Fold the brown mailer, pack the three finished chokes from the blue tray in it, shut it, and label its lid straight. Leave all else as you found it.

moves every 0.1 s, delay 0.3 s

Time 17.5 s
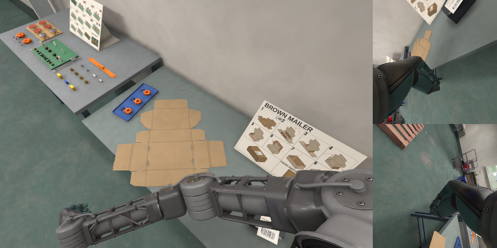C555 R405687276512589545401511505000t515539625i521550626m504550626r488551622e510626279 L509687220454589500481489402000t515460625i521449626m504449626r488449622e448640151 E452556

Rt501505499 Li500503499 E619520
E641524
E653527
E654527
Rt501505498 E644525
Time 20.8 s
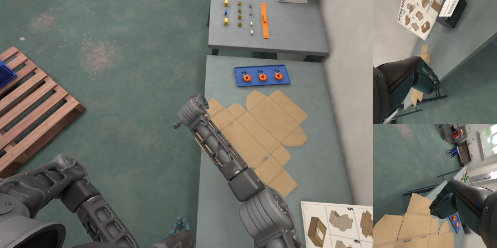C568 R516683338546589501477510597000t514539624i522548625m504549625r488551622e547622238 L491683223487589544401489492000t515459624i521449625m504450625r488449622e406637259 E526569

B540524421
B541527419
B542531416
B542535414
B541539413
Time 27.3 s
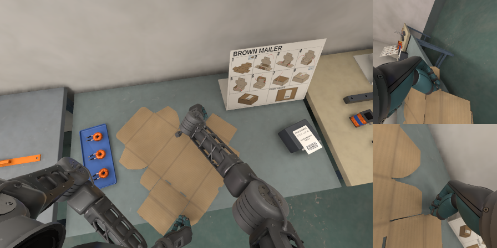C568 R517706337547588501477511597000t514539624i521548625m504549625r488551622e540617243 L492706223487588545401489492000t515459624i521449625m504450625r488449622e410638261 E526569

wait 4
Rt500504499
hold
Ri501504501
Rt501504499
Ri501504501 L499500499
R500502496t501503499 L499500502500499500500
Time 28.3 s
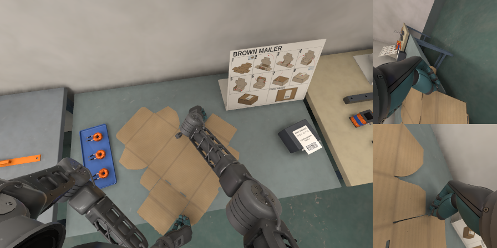C568 R517708337546589502477510597000t513538624i521547624m504549625r488551622e538618243 L492708223487589544401490492000t515459624i521449625m504450625r488449622e410639261 E526569

R501502491 L498501507500497500500
R508502484500501500500 L495501507500497500500
R524502476500503500500i501503500 L489501499500499500500
R536502471499505500500 L484501492
R540502469499506500500i500502500m500498500r500498500 L478500492
R538502468499506499500i500500499r500496500e544507477 L474500496500498500500i499506499m500502500r500504500
R537502467499507499500e540505475 L472500500500496500500i499503499m500501500r499500500
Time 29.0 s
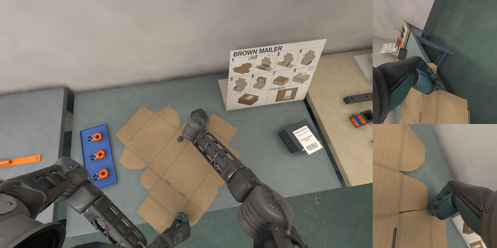C568 R523708330546589501479510597000t514538624i522548625m504549625r488551622e554623236 L489709224486589544401490489000t515459624i521449625m504450625r488449622e407638261 E526569

R536501465499507499500e537504473 L474500503500495500500r500499500
R534501463500506500500e535503472 L475499504500494500500r500498500
R531501462500506500500i501503501r500502500e533502471 L475499506500493500500i500503499
R528501460499506500500i501502500r500500499e530501470 L474499509500491500500
R524501458499505499500e527501469 L473499512501489500500t501493498i500505498m500501499
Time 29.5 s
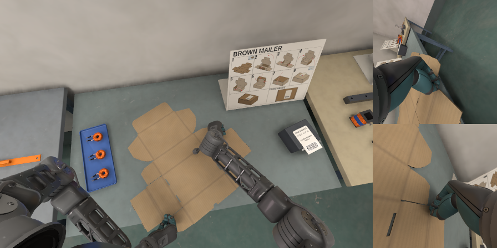C568 R541708314546589496490510599000t513538624i521546624m504548625r488547622e575626223 L475708224483589543402490484000t515459624i521449625m504451625r487449622e397634261 E526569

R519502455499505499500i500501500r500499500e524500467 L470501514501487501500t501496499i500503499m500500499
R513501461e518499473 L475501511500489501500
R506501477499502500500e510499485 L487501505i499504499m500501500r500502500
R502501493 Li499503499m500501500r500500499
Lr500500499
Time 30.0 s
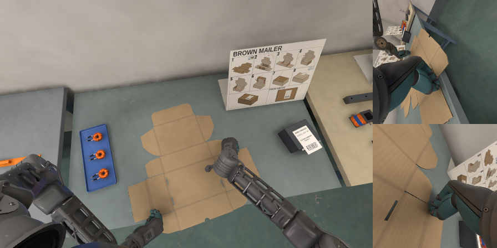C568 R554708291545589491499510599000t513538624i522546624m504548625r488547621e588626208 L460708229475589539407490464000t515459624i521450625m504450625r487449622e388628262 E526569

L500501501i500502499r500499500
Lt501496499
hold
L500501501i501500500
hold
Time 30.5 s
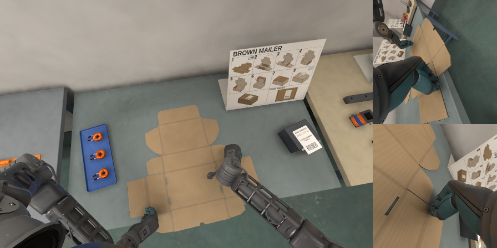C568 R554708290545589491500511599000t513537624i521545624m504548625r488547622e589626207 L459708229474589539408489463000t514461624i521452625m504451625r487449622e388628262 E526569

Lt501496499i500499500
Rt500503499i501503501
Lt501497498
Li500498500
Lt501496498
R501501494i501503500 L497501502500498500500
R504501478500501500500i501503500 L487501508500492500500
R506502460500503499500t501503499 L478501513500486500500i501498500e490492501
R506502449500503499500 L475501515500482500500e489492501
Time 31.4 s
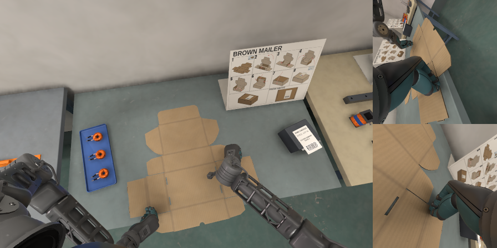C568 R554708288545589491500510599000t513537624i522546624m504548625r488547622e589626207 L459708230474589538409490461000t514461624i521452625m504451625r487449622e387628262 E526569

R505502448500503500500 L477501518500481500500e490493500
R503502447 L481501520500481500500
R502502447499502500500 L483501523500482501500
R500502448499503499500e510493471 L487501527500484501500t500496499
R498502450e508493474 L489501532501485500500
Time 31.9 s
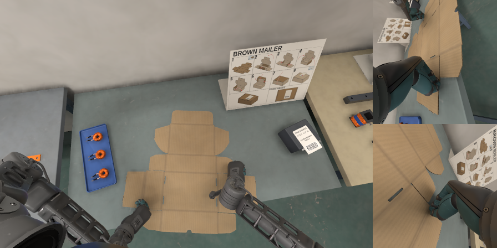C568 R556708264544589490504510599000t513537624i522545624m504548625r488547622e596624191 L447708239463589527425490434000t514461624i521453625m504451625r487449622e382624262 E526569

R493502454e505495477 L491501539501486500500i500497500
R488502457499499500500 L492501545500486500500
R483503461499497500500 L493501549500488500500
R479504465499496500500 L496500548500491500500t501496499
R475504468499495500500 L500500548500494500500i501496501
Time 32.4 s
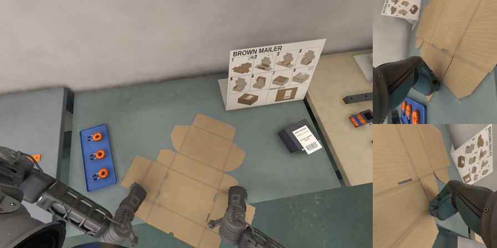C568 R554708243545589489506510599000t513537624i522545624m504548625r488547622e599622178 L443708256458589518443490418000t513462624i521453624m504451625r487449622e378619266 E526569

R474504471500494500500i501504501 L504500548500496500500t501497499e503491517
R474502476500494500500i501504501 L509500547e506494517
R477500481500494500500i501504501 L514500546e508497515
R479499484500494500500i501504501 L518500544500502500500e511500513
R481500486500494499500i501505501m500501500r500502500 L523500542500503500500e514502513
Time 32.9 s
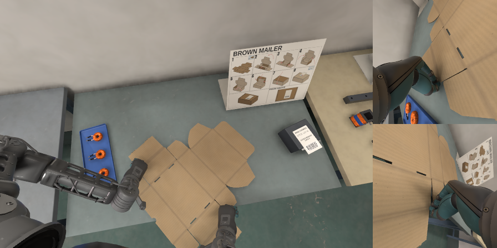C568 R540709227545589493496510599000t513537624i522545624m504548625r488547622e596624172 L444708283456589513452489413000t513462624i521453624m504451625r487449622e378613274 E526569

R481500489500494499500i501506501r500504500 L526500539500504500500e516504513
R480500490500493500500m500501500 L528500537501504500500e518506512
R477501491500491500500 L530500536501504500500e520507512
R474501492499489500500t501503499i500504501e492507506 L531500535500504500500e522506512
R469500494500487500500e490508508 L532499534500504500500e523506512
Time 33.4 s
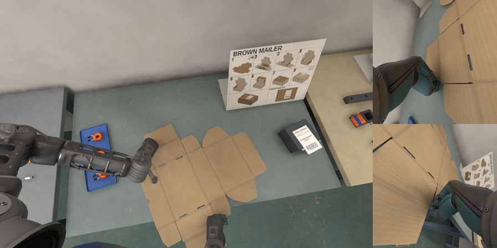C568 R531709221547588498485510598000t513538623i522547624m504549625r488550621e592627171 L456708302456588516448489415000t513462624i521453625m504451625r487449622e386614281 E526569

R466500496500486500500e488510509 L533500533500504500500e525506511
R463501497500486500500 L535500530500504499500e527507511
R462501500500486501500 L537500527500504499500e529507510
R462500503499486501500 L539500525500505500500e531507509
R467500505499488500500i501505501 L537500520500505500500e530506508
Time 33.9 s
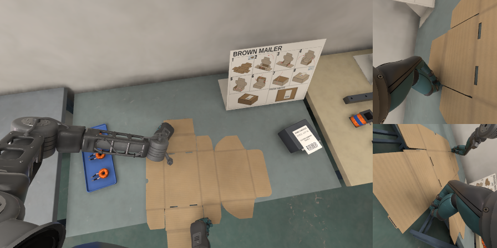C568 R513709218546588510461510591000t513538623i521546624m504549625r488551622e586632174 L475708322458589519442489420000t513461624i521453625m504451625r487449622e399618288 E526569

R480500504500493500500i501506501 L523500512
hold
R499501499i501506501 L499500500
Ri501506501
Ri501506501 Lt501497499
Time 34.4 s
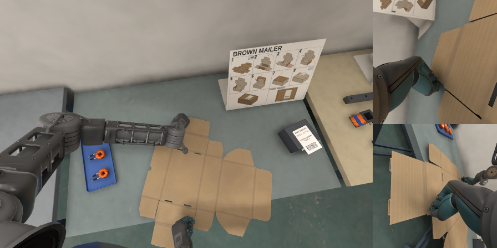C568 R501709220544588516448511585000t512538623i521545624m504549625r488551622e580636179 L487708329458588521438489423000t513461624i522452625m504451625r487449622e410620291 E526569

Ri501506501
Ri501506501 L499500499
Ri501506501
Ri501506501
Ri501506501
Ri501506501 Lt501497499
Ri501506501
Ri501506501e499499491
Ri501506501e496500476 Li500498500
Ri501506501e493500467 Li500498500
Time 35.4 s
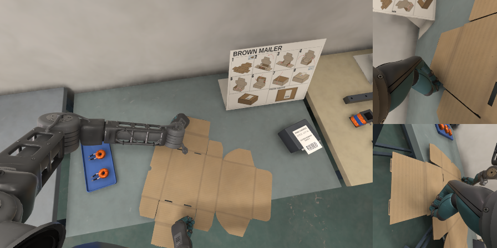C568 R501709220544588516448511585000t512538623i521546624m504549625r488551622e580636179 L487708329459589521437489423000t513461623i522452625m504451625r487449622e410620291 E526569

R501501500500500500500i501506501e491499465
R501501500i501505501e489497465
Ri501505501e488497466
Ri501505501e486496467
Ri501505501e484495468
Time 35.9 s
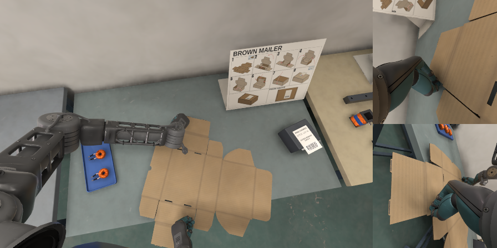C568 R501709220544589516448511585000t512538623i521546624m504549625r488551622e576636164 L487708329459589521437489423000t513461623i521452625m504451625r487449622e410620291 E526569

Ri501505501e482494469
Ri501505501e481494470
Ri501505501e479493471
Ri501505501e477492472
Ri501505501e475491473
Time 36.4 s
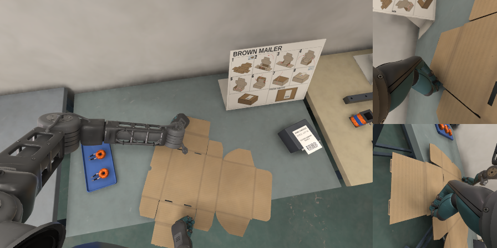C568 R501709220543589516448511585000t512538623i521546624m504549625r488551622e567633147 L487708329459589521437489423000t513461623i521452625m504451625r487449622e410620291 E526569

Ri501505501e474490474
R501495499i501505501m500501500e478489477 Lt501499500i501495501m500497501r500498501
R501478499t501499500i502508501m500504500r500504500e490489482 Lt500515503i502482504m499483503r499488503
R503463501501501502500t501494501i502516503m500508501r500508500 L500500500t500536502i502457503m499464503r499462502
R508458502501503507500t501492501i501515501m500510500r500508500 L500499500t501543500i501449500m500456499r499458500
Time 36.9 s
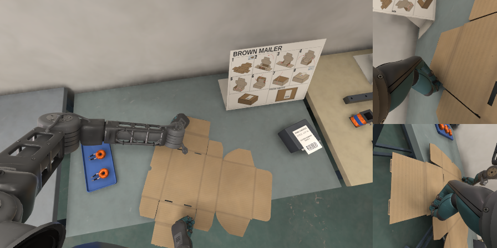C568 R501708220543589515448511585000t513538623i522547624m504549625r488551622e555628134 L487708329459589521437489423000t513461623i521452625m504451625r487449622e410620291 E526569

R515466503501506514500i500509500m500508500r500507500 L499496499t501532498i503453497m501468498r501469498
R521481503502509520500i498503499 L499488498i499467493m501483497
R524493504503511524500t501500500i498500499 L498476496499501500500i499482495r501493498
R525500505503512526500 L494470491499502499500i498493498
R525502505502512526500i500499500 L488472483497502498500i500499500m500499500
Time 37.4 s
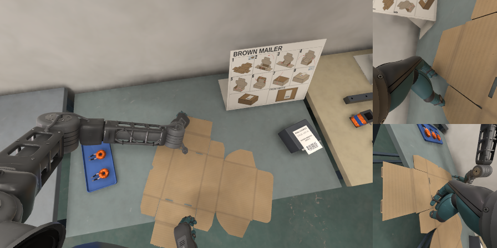C568 R505692220531594515452502588015t514531624i523562626m504560625r488560621e564621128 L486706328459589521437489423084t514504625i523405627m504404626r487405623e408619291 E526569

R525503504502512526500 L482480472495503497500t501499500i500504501
R525504504503511526500i500499500 L478489464495505497500i500505501e468485495
R524505503503511526500t501501501 L475496459494506497500i500504500e468484493
R524505503502512526500 L474498459493505496500
R524505503502512525500 L474500458493505496500i500501500
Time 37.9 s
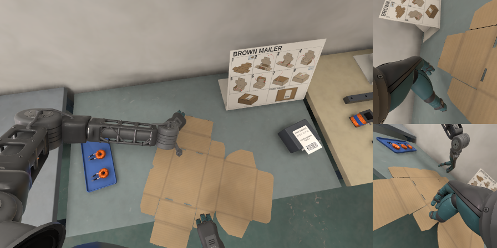C568 R516693223488598516477481595015t514532624i522562626m504561625r488561621e578610126 L481693319463591519434488426092t515506624i521398625m504401625r487400622e395613290 E526569

R524505503503512525500 L474500458493506496500
R524505503503512526500 L474500458493506496500
R524506503502511526500 L474500459493505496500
R524506504502511525500 L474500458493505496500
R524506503503512525500 L475500458493506496500
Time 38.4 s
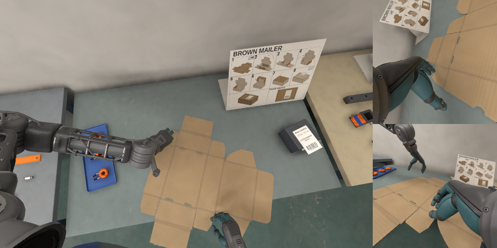C568 R529695225446579529512473596013t515533625i521561625m504561625r488561621e576608122 L466693295472596510424485436090t515506624i521401625m504401625r487400622e378604284 E526569

R523506503503512526500 L474500458494506496500
R522507503502512526500e492515508 L473500458494505496500
R522507503502512525500 L474499458493505496500
R521507502502512525500 L474500458493506496500
R521507503503511525500 L474500459493506496500
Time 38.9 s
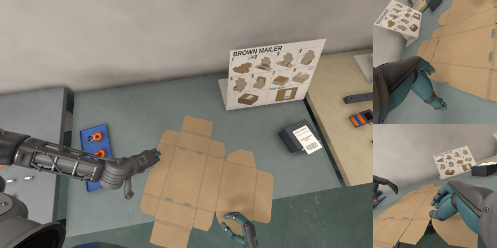C568 R539696227425550544540481590013t515533625i521561625m504561625r488561621e574614126 L455692274480598503418484445090t515506624i521401625m504401625r487400622e366593277 E526569

R518506503502510522500 L479500465494505497500
R509503502501506512500 L488500481
L496500494
R501500500500500500500 L500500500499500500500
hold
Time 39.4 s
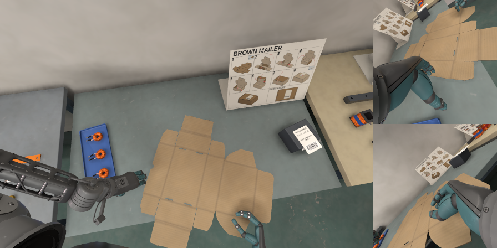C568 R549698229422514560561500579013t515533625i521561625m504561625r488561621e571621131 L442692254486599494412484455090t515506624i521401625m504401625r487400622e361584273 E526569

hold
hold
hold
L501500501
hold
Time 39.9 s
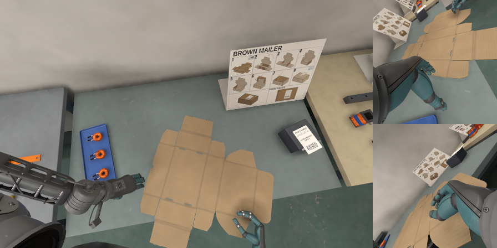C568 R550698229422514561561500579013t515533625i521561625m504561625r488561621e571621131 L442692253486599493412484455090t515506624i521401625m504401625r487400622e360584273 E526569

R499499500
hold
R500500500
hold
B499501494
B498503481
B496505464
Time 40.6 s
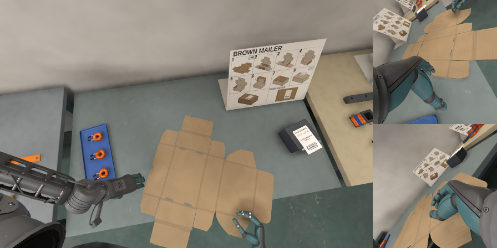C568 R549698229422514560561500579013t515533625i521561625m504561625r488561621e571621131 L442692254486599493412484455090t515506624i521401625m504401625r487400622e361584273 E526569

B494507449
B492510438
B491511432
B490510429
B490509429
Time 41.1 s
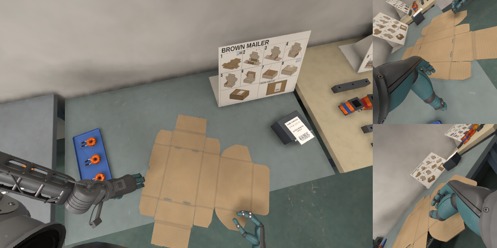C568 R550698229422514560561500579013t515533625i521561625m504561625r488561621e571621131 L442692254486599493412484455090t515506624i521401625m504401625r487400622e360584273 E526569

R501500500 B491508434
B492507444
B493505457
B495503472
hold
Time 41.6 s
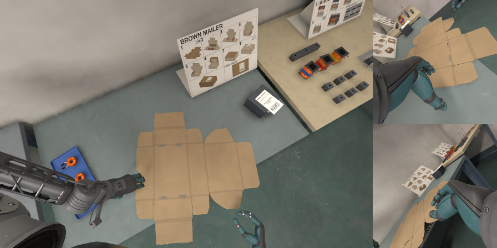C568 R549698229422514560561500579013t515533625i521561625m504561625r488561621e569621129 L442692254486599493412484455090t515506624i521401625m504401625r487400622e361584275 E526569

hold
hold
hold
hold
hold
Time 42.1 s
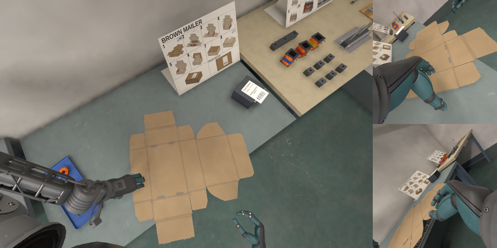C568 R549698229422514561561500579013t515533625i521561625m504561625r488561621e571621131 L442692254486599493412484455090t515506624i521401625m504401625r487400622e360584273 E526569

hold
R499518502500501500500 L500519503500501500500
R497537505500502500500 L499536506500503500500
R495545507500502500500 L499538507
R495541507500502500500 L499528504
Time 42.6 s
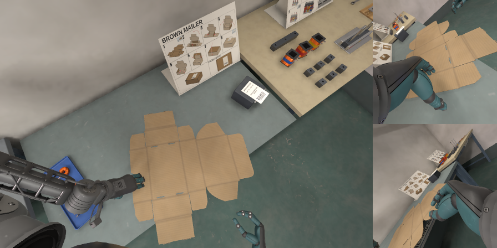C568 R550701229422514561561500579013t515533625i521561625m504561625r488561621e570622133 L442695254486599493412484455090t515506624i521401625m504401625r487400622e361586273 E526569

R497526504 L500515501
L500505500
hold
R501500499
R501500502 Lm500497501
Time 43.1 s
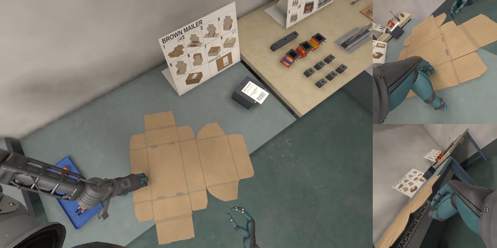C568 R548717232424513563564500577013t515533625i521561625m504561625r488561621e563633145 L443706256487599494411485457089t515506624i521401625m504402624r487400622e364593272 E526569

R499500513
R496500527 Li500499500
R494500535 Lm500496502
R494500535
R494500534
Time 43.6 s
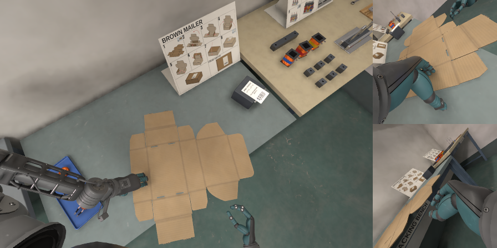C568 R547717240424514563564500577013t515533625i521561625m504561625r488561621e563635148 L442706256487599494411486457089t515506624i521401625m504402624r487400622e364593272 E526569

R495497532
R497484520500500499500 Li500501500m499495501
R499468507500500498500i500499500
R499454498500500496500 Lm499494501
R496444498501500495500
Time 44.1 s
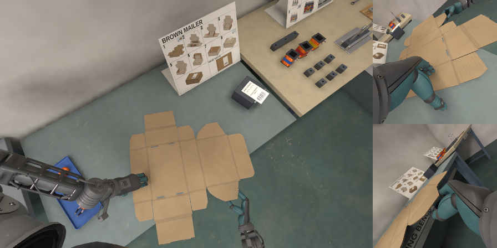C568 R544714254423514563563499577013t515533625i521561625m504561625r488561621e563638154 L443706256487599494411486457089t515506624i521400625m505402625r487400622e364593272 E526569

R491440497501500495500e503475460
R486440497502500495500 L499504500499500502500m500493500
R481441497502500495500
R477442496502500495500t500500499i499500500
R473444495502500495500i500501500 Lm499493500
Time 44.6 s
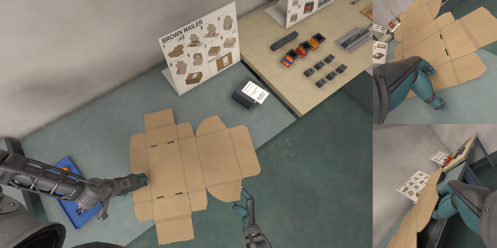C568 R539684253425521563563493577013t515533625i521560625m504561625r488561621e566626135 L442706256487599494411486457089t515506624i521401625m504402625r487400622e364593272 E526569

R469447494502500495500
R465450493502500495500t502500500
R461453493501500495500 Lm500492501
R460459493501500496500
R461464493501500496500t503500500
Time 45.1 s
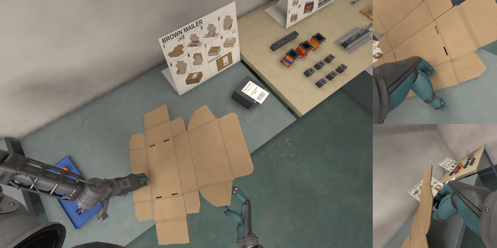C568 R523657250428527564562485577013t514533624i521561625m504561625r488561621e559615121 L442706256487599494411486457089t515506624i521401625m504402625r487400622e364593272 E526569

R470474494501499497500t503500501
R482486496501499498500 L500505500m500491500
R504503500501500501500
R523517504500500503500
R537530507499500504500
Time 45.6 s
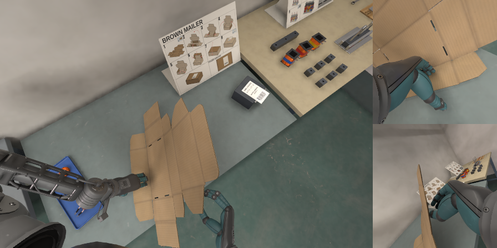C568 R508643247429530564561481577013t515533624i521561625m504561625r488561621e546609114 L442706256487599494411486457089t515506624i521401625m504401626r487400622e364593272 E526569

R542539508499500505500t501498500
R542544508499500505500e527516519
R539547507499500505500t500498500e523517521
R534550506499500505500t500498500e518518523 Lm499491500
R531553505499500505500e515520525
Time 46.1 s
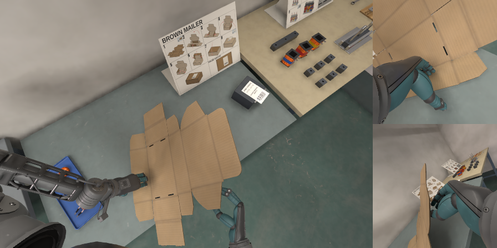C568 R525659250427525563562486577012t516534624i521561625m504561625r488561621e559615121 L442706256488599494411486457089t515506624i521401625m504401625r487400622e364593272 E526569

R527555505499500505500t500498500e510521527 Lm499490500
R523556504498500505500t499499500
R517558503498501505500
R513558502498501505500
R508552501499500504500 Lm500491500
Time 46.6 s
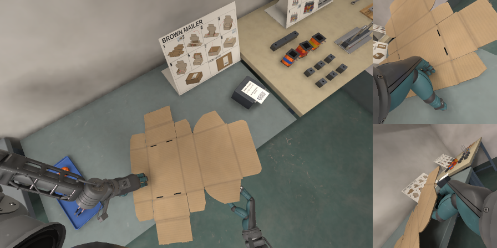C568 R540687253424519563563493578014t516532624i521561625m504561625r488561621e567626135 L442706256488599494411486457090t515506624i521401625m504401625r487400622e364593272 E526569

R506544501499500503500t500501500
R503537500498500502500
R501531500498500501500
R501519500
hold
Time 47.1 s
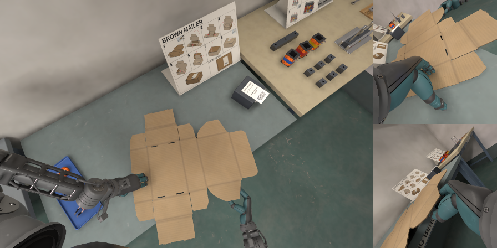C568 R544712254424514563563499577014t515532624i521561625m504561625r488561621e564637152 L442706256487599494411486457090t515506624i521401625m504400625r487400622e364593272 E526569

Lm499492500
R502499499500500500500
Lm499493500
hold
R501500500
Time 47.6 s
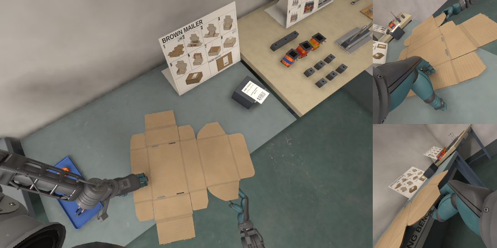C568 R544717254423514563563500577013t515533624i521561625m504561625r488561621e562638157 L442706256488599494411486457090t515506624i521401625m504400625r487400622e364593272 E526569

hold
L500497500t500505500i500496500m500487500r500495500
L500483500m500486500
L503476511499501501500i500496500m500490499
Ri500499500 L508479529499502499500m500503500
L514487546499504498500m500508500
L518494555499505497500i500499500m500508500
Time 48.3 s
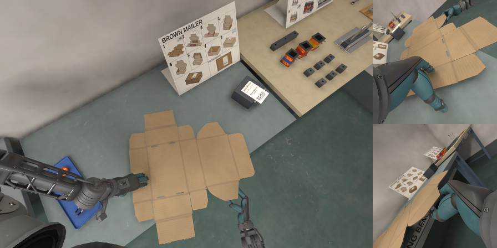C568 R544717254423514563563500577013t515533624i521561625m504561625r488561621e562638157 L443699259487599493410485458096t515510623i521397625m504386625r487396622e362589273 E526569

L518499560500505497500
L518501561500504497500
L519501560499504497500e516502522
L519500560499505496500
L518500558500505497500
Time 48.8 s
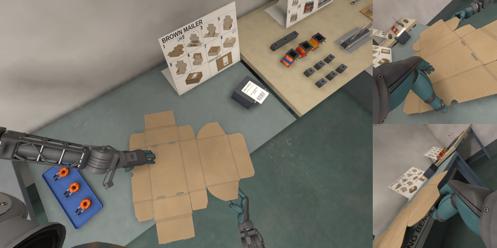C568 R544717254424514563564500577013t515533624i521560625m504561625r488561621e562638157 L452698288491599493407489466096t515511623i521396625m504395625r487395622e365587279 E526569

Ri500501500 L515500551500504497500
L514500545500503497500
L513500543500503498500
L512500541500503498500e521504517
L512501540500503498500e515514507
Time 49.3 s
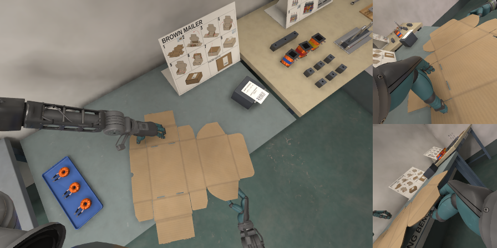C568 R544717254423514563564500577013t515533624i521561625m504561625r488561621e562639157 L460698314496600493404494473096t515511623i521396625m504395625r487395622e377586293 E526569

L509513530499503498500e514524501
L507527521
L504532511
L501526505
Ri499499500 L499515501
